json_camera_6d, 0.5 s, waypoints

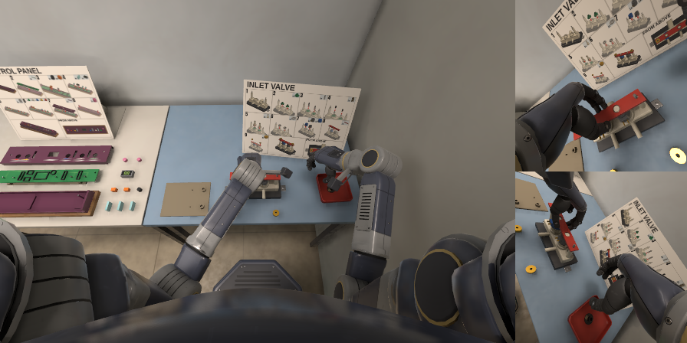R 201 4 728, -1 47 88, -58 -72 38, 47, tips 15 15 125, 24 78 126, 7 78 125, -10 40 66, -22 39 59. L -8 11 783, 1 48 88, 1 88 -48, 22, tips 15 -26 124, 24 -63 125, 6 -63 124, -10 -43 56, -22 -42 51. Base. Head 0 62. Camera 817, 0 -47 -88
{"right": {"position": [0.201, 0.004, 0.728], "rotation": [-0.815, 0.509, -0.276, -0.579, -0.721, 0.380], "gripper": 0.047, "thumb": [0.015, 0.015, 0.125], "index": [0.024, 0.078, 0.126], "middle": [0.007, 0.078, 0.125], "ring": [-0.010, 0.040, 0.066], "little": [-0.022, 0.039, 0.059]}, "left": {"position": [-0.008, 0.011, 0.783], "rotation": [1.000, -0.017, 0.000, 0.015, 0.877, -0.481], "gripper": 0.022, "thumb": [0.015, -0.026, 0.124], "index": [0.024, -0.063, 0.125], "middle": [0.006, -0.063, 0.124], "ring": [-0.010, -0.043, 0.056], "little": [-0.022, -0.042, 0.051]}, "base": [0.000, 0.000, 0.000], "head": [0.000, 1.081]}

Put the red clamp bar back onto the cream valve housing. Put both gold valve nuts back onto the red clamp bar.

{"right": {"position": [0.201, 0.004, 0.728], "rotation": [-0.815, 0.509, -0.275, -0.579, -0.721, 0.380], "gripper": 0.048, "thumb": [0.015, 0.015, 0.124], "index": [0.024, 0.077, 0.126], "middle": [0.007, 0.079, 0.125], "ring": [-0.010, 0.040, 0.066], "little": [-0.021, 0.039, 0.059]}, "left": {"position": [-0.009, 0.012, 0.786], "rotation": [1.000, -0.017, 0.001, 0.015, 0.877, -0.481], "gripper": 0.008, "thumb": [0.017, -0.051, 0.116], "index": [0.023, -0.053, 0.122], "middle": [0.005, -0.051, 0.120], "ring": [-0.010, -0.043, 0.056], "little": [-0.022, -0.042, 0.051]}, "base": [0.000, 0.000, 0.000], "head": [-0.003, 1.080]}
